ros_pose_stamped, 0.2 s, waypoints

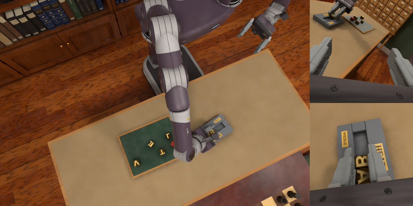R 551 -171 41, -5 79 -61, 100 7 1, 25. L 299 144 152, 36 -93 -8, -87 -36 33, 94. Base. Camera 546 -451 959, -24 12 -96, 48 88 -1
right_pose: {position: {x: 0.5512, y: -0.1711, z: 0.0408}, orientation: {x: -0.610, y: -0.658, z: -0.304, w: 0.320}}
right_gripper: {position: 0.0246}
left_pose: {position: {x: 0.2993, y: 0.1437, z: 0.1522}, orientation: {x: 0.667, y: -0.310, z: 0.487, w: 0.471}}
left_gripper: {position: 0.0940}
base: {forward: 0.0000, left: 0.0000, turn_left: 0.000}

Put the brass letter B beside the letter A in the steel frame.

right_pose: {position: {x: 0.5512, y: -0.1707, z: 0.0408}, orientation: {x: -0.610, y: -0.658, z: -0.304, w: 0.320}}
right_gripper: {position: 0.0396}
left_pose: {position: {x: 0.2994, y: 0.1437, z: 0.1523}, orientation: {x: 0.667, y: -0.310, z: 0.487, w: 0.471}}
base: {forward: 0.0001, left: 0.0000, turn_left: 0.000}
